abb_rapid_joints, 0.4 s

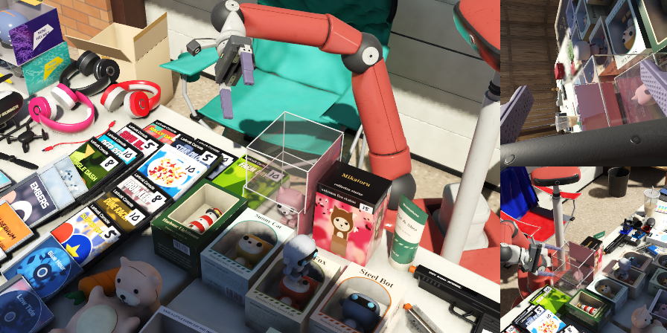R joints 68 22 77 69 48 90 -4, 487 87 1018, 4 94 -34, 31 -34 -89, 110. Torso joints 189. Camera 648 1192 1756, -13 -76 -64, -99 17 0
MoveAbsJ [67.7,21.5,76.7,69.0,47.7,90.5,-3.8], vmax, fine, tool0;
g_MoveTo 110.0;
Set_torso [188.9];

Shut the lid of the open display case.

MoveAbsJ [67.0,22.2,76.1,67.7,47.1,91.2,-3.2], vmax, fine, tool0;
